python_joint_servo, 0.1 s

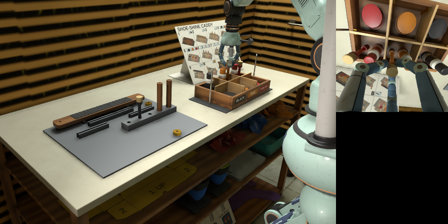R joints 25 35 86 4 52 -97, 495 -233 130, -1 0 -100, 33 94 0, 19, tips 0 -18 146, 16 8 146, -15 9 146. Torso joints 271. Base. Camera -284 945 527, 64 -64 -43, -70 -71 2
arm.servo_j([0.428, 0.609, 1.508, 0.070, 0.904, -1.698])
arm.gripper.move(0.019)
arm.move_thumb(0.000, -0.018, 0.146)
arm.move_index(0.016, 0.008, 0.146)
arm.move_middle(-0.015, 0.009, 0.146)
torso.move(0.271)
base.move(0.000, 0.000, 0.000)

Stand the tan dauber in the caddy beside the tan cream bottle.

arm.servo_j([0.428, 0.618, 1.511, 0.071, 0.892, -1.698])
arm.gripper.move(0.004)
arm.move_thumb(0.000, -0.010, 0.142)
arm.move_index(0.007, 0.003, 0.142)
arm.move_middle(-0.005, 0.003, 0.141)
